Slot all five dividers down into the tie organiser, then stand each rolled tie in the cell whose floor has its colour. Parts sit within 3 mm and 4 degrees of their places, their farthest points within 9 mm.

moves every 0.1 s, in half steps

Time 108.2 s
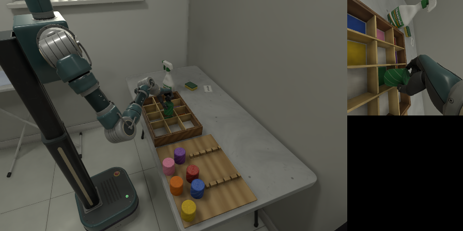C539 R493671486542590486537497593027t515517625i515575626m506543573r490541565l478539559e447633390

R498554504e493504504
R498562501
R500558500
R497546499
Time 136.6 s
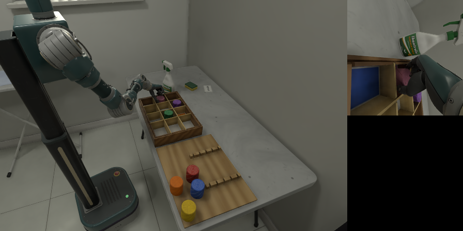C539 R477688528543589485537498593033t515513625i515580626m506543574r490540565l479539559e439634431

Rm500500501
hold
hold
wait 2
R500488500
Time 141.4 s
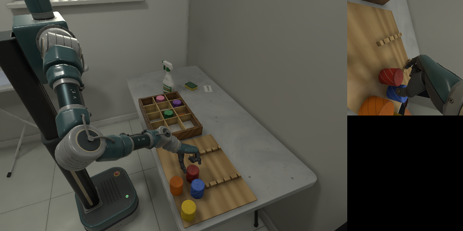C539 R522681381529587460583498555045t515506625i515588625m506543574r490540566l479539559e440596335

R498532501
R496534500
R498528501
R497522502
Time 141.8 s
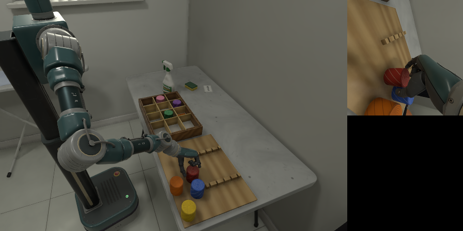C539 R522688381529587460583498555046t515505625i515588625m506543574r490540566l479539559e438602337

R498512501
R498504501500502500500
hold
hold
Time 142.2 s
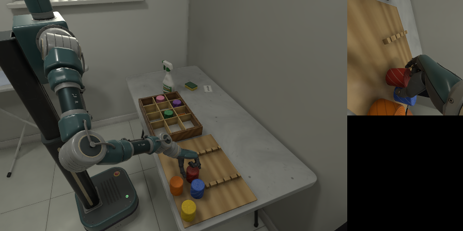C539 R523690381528587460584498555046t515505625i515588625m506543574r490540566l479539559e438603338

R497500499t500502500i500498500
Rt500507500i500492500
Rt500511500i500489500
R498500501t500500499i500499500
Rt500502500i501498500m500500498r500500499l500500499
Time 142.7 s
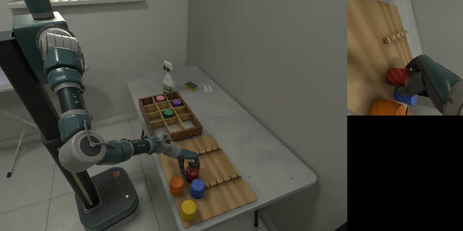C539 R522690381528587460584498554034t515512625i515580626m506543574r490540566l479539559e438604338

Rt500502500i501497500r500500498l500500498
Rm500500497r500500497
hold
Rt500503500i500497500m500500498l501500499
hold
Rt500503500
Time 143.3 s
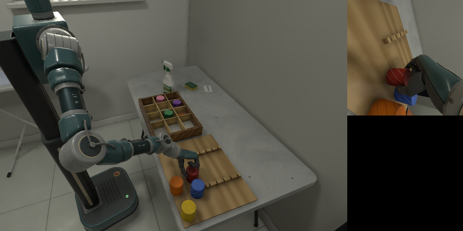C539 R522690381528587460584498554031t515514625i515578626m506543570r490540563l479539557e438604338

Rt500503500i500497500r500501499
Rt500503500
Rt500503500
R498492501t500504499i500497499
R498480501
R498460501t500503500e514464485
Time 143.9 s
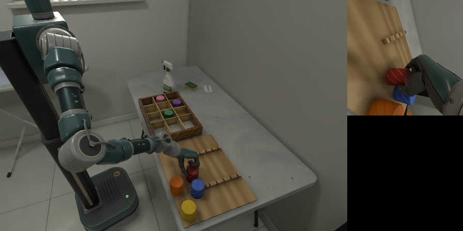C539 R522689381528587460584498554028t515517624i515576625m506543570r490541562l479539557e438603338

R498440501t500501500e519446477
R498424501m500500501r500500501e524430473
R498418501i500499500l500500501
R498432501
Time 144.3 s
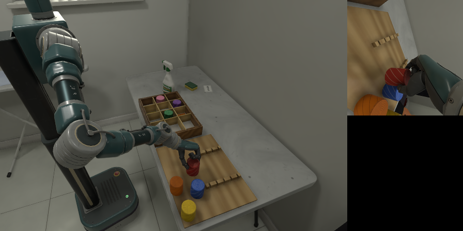C539 R523673381528587460584498555028t515516624i515576625m506543571r490541563l479539557e442590333

R499454503m500500501r500500501
R497478502t500501500
Ri500499500
Rm500500501l500500501
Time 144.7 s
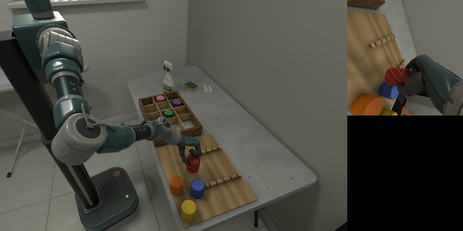C539 R522669381528587460584498554029t515516624i515576625m506543572r490541564l479539558e444584331

Rr500499501
hold
hold
R498494504
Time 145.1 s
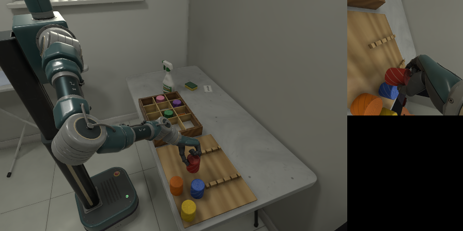C539 R522669381528587460584498554029t515516624i515576625m506543573r490540565l479539559e444584331

R497490511499498498500
R494482526499496498500
R489478545500494500500
R488476571500492500500
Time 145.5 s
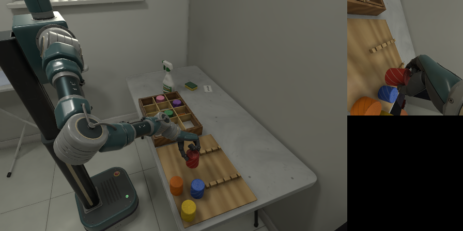C539 R521666388530587460582498557029t515516624i515576625m506543573r490540565l479539559e445584332

R483480592500490500500
R481484608500488500500
R478488616500488500500
R478492619500486500500
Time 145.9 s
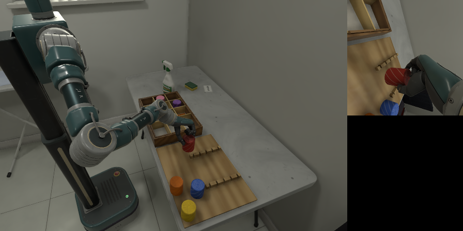C539 R518663409533587463578498563029t515516624i515576625m506543573r490540565l479539559e446597339

R478494619500486500500
R479494618500486500500
R479494618500486500500
R479496618500486500500
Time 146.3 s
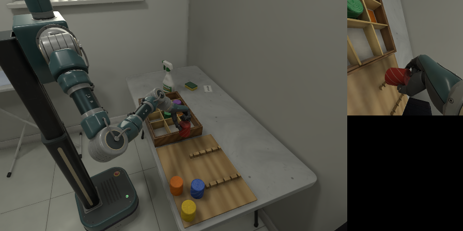C539 R515662433536587466571498571029t515516624i515576625m506543573r490540565l479539559e449613353

R477498617500486500500e520552580
R477498617502486499500
R477498617502486499500
R477500617500486500500
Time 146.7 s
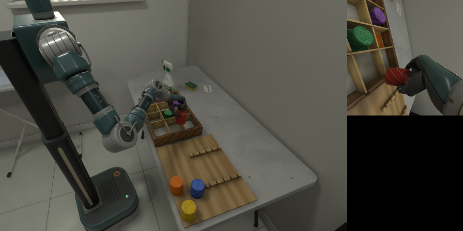C539 R511662456539587469564498577029t515516624i515576625m506543573r490540565l479539559e453623370

R478500619500486500500
R479500618500486500500
R479500618502486499500
R478500616502486499500
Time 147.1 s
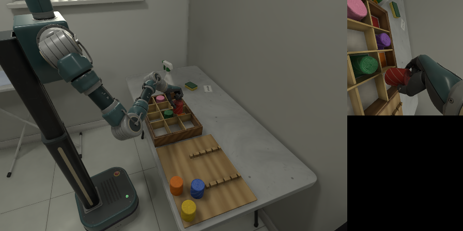C539 R507662480542587473556498583029t515516624i515576625m506543573r490540565l479539559e455629390

R478502616502486499500e509504594
R477504617500486500500e509498594
R478504616500486500500
R478504611502486499500
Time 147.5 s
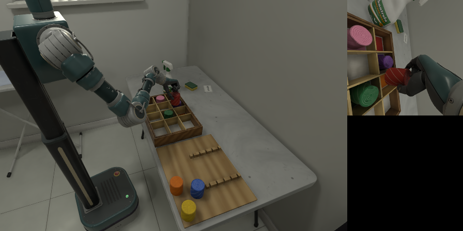C539 R503663503544587477548499588029t515516624i515576625m506543573r490540565l479539559e456630410

R479504609502486499500
R479508601502488499500
R483508595500490500500
R483512583500490500500
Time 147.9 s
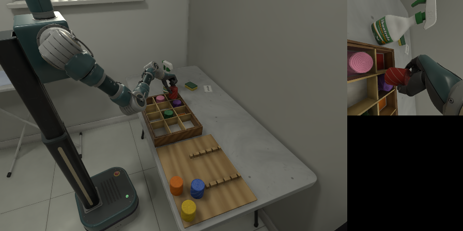C539 R500665523546586480541499591028t515516624i515576625m506543573r490540565l479539559e454627427

R485514575502490499500
R487520558502492499500
R491518542
R494518522500498500500e503488521
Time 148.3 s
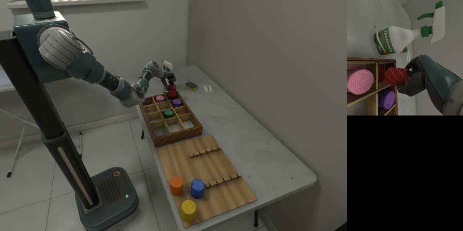C539 R498669535547586483537498593028t515516624i515576625m506543573r490540565l479539559e452624438

R497512511e510488510
hold
R497502499
hold
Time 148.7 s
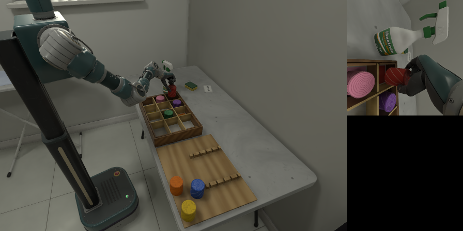C539 R498671535547586483537498593028t515516624i515576625m506543573r490540565l479539559e453623439

hold
hold
R500508500
R501522502e507490505
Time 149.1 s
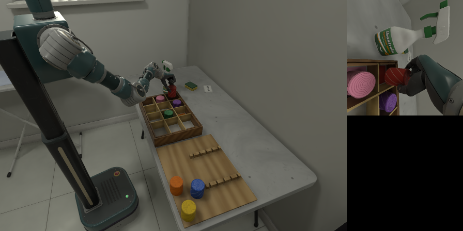C539 R498671535547586483537498593028t515516624i515576625m506543573r490540565l479539559e453623439

R501540502e511488507
R503552501e510486510
R499560498e505488513
R498554501e503486517
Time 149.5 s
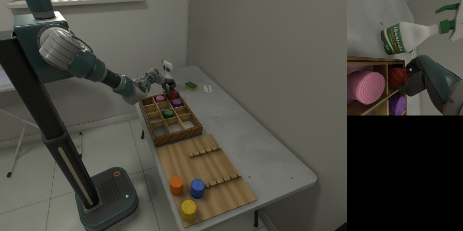C539 R499682536547586483537498593028t515516624i515576625m506543573r490540565l479539559e455621441

R497542499e502490515
R497528499e500492512
hold
hold
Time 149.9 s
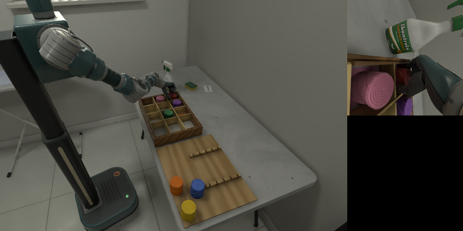C539 R499688536547586483537498593028t515516624i515576625m506543573r490540565l479539559e455619443

hold
hold
hold
hold
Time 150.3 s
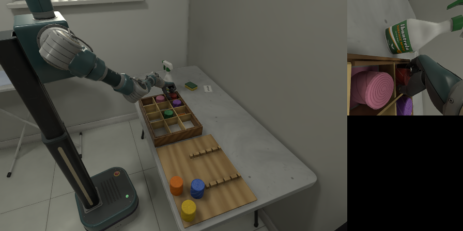C539 R499688536547587483537498593028t515516624i515576625m506543573r490540565l479539559e455619443

R497500499t500499500i500501500e506494503
Rt500497500i500504500m500500501r500500501e508492502
R499498498t500495500i500507500l500500501
Rt500495500i500506500
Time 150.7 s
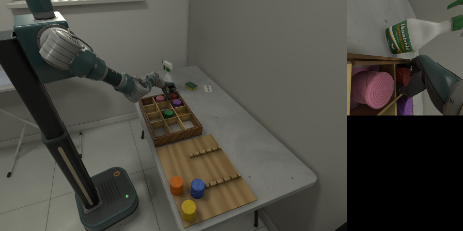C539 R499688535547587483537498593034t515513624i515581625m506543574r490540566l479539559e456618443

Ri500504500
hold
R497492499
R497480499
R498464497
